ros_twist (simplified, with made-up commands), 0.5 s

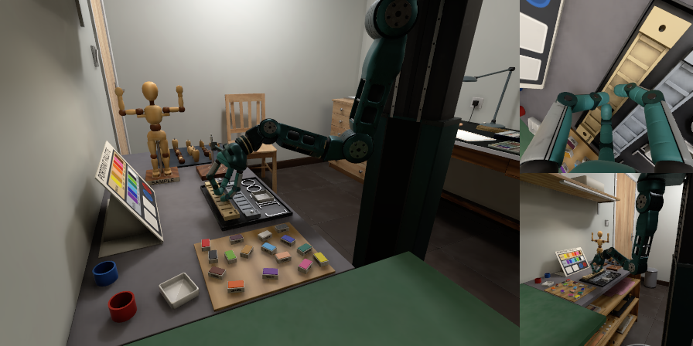R 489 -217 844, 45 -7 -89, -88 16 -45, 17, tips 0 -4 145, 19 11 152, -21 12 153. Base. Camera 795 501 1215, -50 -78 -37, -84 54 -1

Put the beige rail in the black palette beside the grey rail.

twist: {linear: {x: -0.001, y: 0.000, z: -0.024}, angular: {x: 0.00, y: 0.00, z: 0.00}}
gripper: {position: 0.005}
thumb: {thumb_x: 0.000, thumb_y: -0.008, thumb_z: 0.004}
index: {index_x: 0.014, index_y: 0.008, index_z: 0.011}
middle: {middle_x: -0.012, middle_y: 0.007, middle_z: 0.009}
cmd_vel: {linear: {x: 0.000, y: 0.000}, angular: {z: 0.000}}
